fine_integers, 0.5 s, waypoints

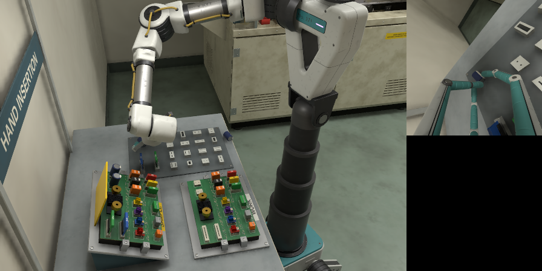R 477 -321 44, 2 -76 -64, -1 64 -77, 36, tips 0 19 187, 23 13 199, -23 13 200. Base. Camera 758 748 892, -35 -71 -61, -89 45 -1
47694,-32124,4372,-338,28350,-13199,3561,0,1908,18690,2323,1346,19914,-2336,1291,19977,0,0,0

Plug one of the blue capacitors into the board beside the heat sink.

47682,-33055,2402,-333,28359,-13157,3553,0,1915,18691,2327,1361,19908,-2347,1285,19934,-9,49,1
